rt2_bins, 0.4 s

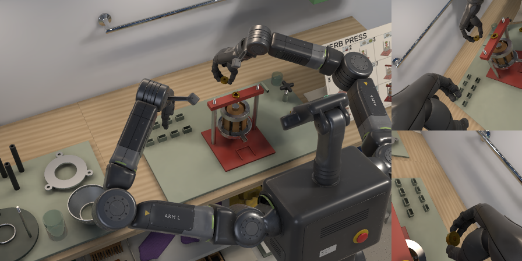R 614 -4 206, 0 0 -100, 84 54 0, 21, tips 15 26 124, 24 63 125, 6 62 125, -10 43 56, -22 42 51. L 457 263 284, 0 0 -100, -87 49 0, 40, tips 15 -20 125, 23 -75 125, 6 -74 125, -10 -40 66, -21 -39 60. Base. Camera -571 635 1434, 61 -28 -74, -42 -91 -1

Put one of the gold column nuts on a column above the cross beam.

0 72 178 161 128 128 148 239 128 128 128 128 128 128 128 128 128 128 128 128 128 128 128 128 128 128 128 128 128 148 128 128 128 128 128 128 128 128 128 128 128 128 128 128 128 128 128 128
